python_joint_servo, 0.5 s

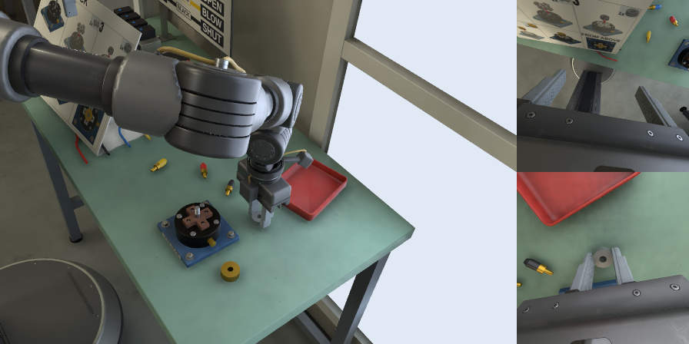R joints 89 56 -119 91 -61 -1 -53, 483 -469 22, -1 0 -100, -3 -100 0, 29. L joints 134 -3 -94 119 -60 34 -140, 315 -34 350, 0 0 -100, 0 -100 0, 110. Torso joints 807. Camera 53 -922 749, 49 53 -70, 78 -62 7
right.servo_j([1.554, 0.983, -2.072, 1.590, -1.062, -0.017, -0.932])
right.gripper.move(0.029)
left.servo_j([2.338, -0.058, -1.636, 2.078, -1.048, 0.599, -2.438])
left.gripper.move(0.110)
torso.move(0.807)

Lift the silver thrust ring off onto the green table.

right.servo_j([1.537, 0.979, -2.071, 1.581, -1.046, -0.024, -0.937])
right.gripper.move(0.048)
